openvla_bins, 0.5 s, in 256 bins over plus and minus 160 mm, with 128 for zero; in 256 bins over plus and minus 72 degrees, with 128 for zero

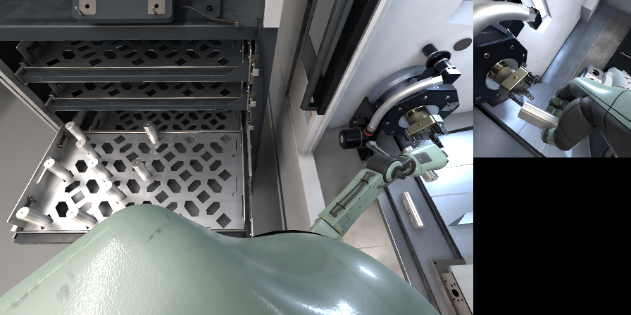R 641 18 761, 56 26 78, 79 -46 -41, 32, tips 18 29 149, 30 80 150, 8 80 150, -13 52 68. Base. Head 45 57. Camera 811, 0 -54 -84

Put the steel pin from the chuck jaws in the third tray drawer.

35 118 121 114 133 110 38 128 128 128 128 128 128 128 128 128 128 128 128 128 128 128 128 128
